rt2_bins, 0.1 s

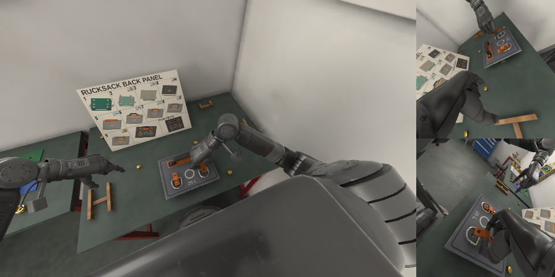R 289 -98 917, 0 -1 -100, 1 100 -1, 7, tips 17 31 106, 18 61 108, 7 45 62, -10 43 56, -22 42 51. L 362 242 958, 0 0 -100, -27 96 0, 55, tips 15 1 125, 15 -94 126, 6 -44 74, -10 -40 66, -21 -39 59. Base. Head -23 55. Camera 57 -27 1465, 53 -22 -82, -39 -92 0

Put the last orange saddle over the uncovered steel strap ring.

0 129 128 124 132 128 126 255 128 128 128 128 128 128 128 128 128 128 128 128 128 128 128 128 128 128 128 128 128 109 128 128 128 128 128 128 128 128 128 128 128 128 128 128 128 128 128 128 128 128
